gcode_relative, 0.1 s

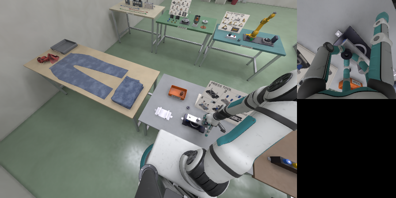R 445 -122 962, 0 1 -100, 18 98 1, 27, tips 0 -21 145, 100 -32 140, 13 17 146, -13 18 147, -96 -31 142. Base. Camera 4 215 1791, 46 22 -86, 42 -91 0

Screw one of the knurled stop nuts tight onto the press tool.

G91 G1 X0.3 Y0.0 Z0.0 A0.1 B0.0 C-10.9 S12.1
M100 (ring) 0.5 -0.9 -0.7
M100 (little) 1.5 0.0 0.6
